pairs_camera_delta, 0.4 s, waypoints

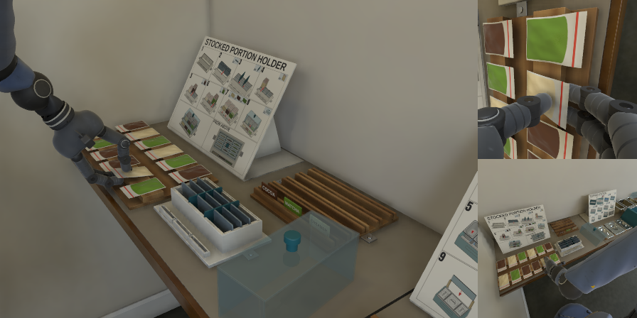R -280 27 1057, 47 61 64, -69 70 -16, 10, tips 0 -18 177, 15 14 179, -15 14 179. Base. Camera 518, -1 -90 -44

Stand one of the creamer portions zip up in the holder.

position x=+4 y=-12 z=-4 rotation rx=-1.0 ry=-0.5 rz=+1.0 grip=-10 thumb thumb_x=+0 thumb_y=+8 thumb_z=-3 index index_x=+0 index_y=-6 index_z=-2 middle middle_x=+0 middle_y=-6 middle_z=-2 | base forward=+0 left=+0 turn_left=+0.0
